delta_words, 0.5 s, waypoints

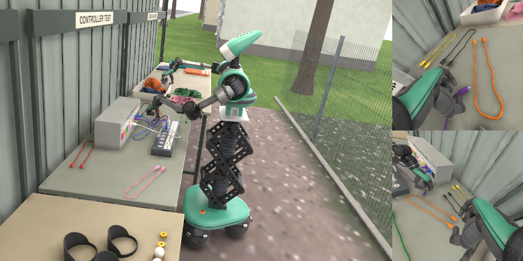R -152 611 2494, 14 96 -26, -89 1 -46, 16, tips 17 25 107, 17 68 108, 6 44 75, -10 41 66, -21 39 60. L -201 793 2195, 20 96 20, 73 -1 -68, 14, tips 17 -26 107, 17 -68 107, 6 -43 74, -9 -41 66, -21 -39 60. Base. Camera 1646, 5 36 93, 99 -13 0

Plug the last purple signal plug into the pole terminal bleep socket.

R right 0 close 1t499500500i500500500m500500501r500500500l500500499 L down 8 away 1 tipaway 1 open 1t500500499i500500500m499500500l500500499 B500500500
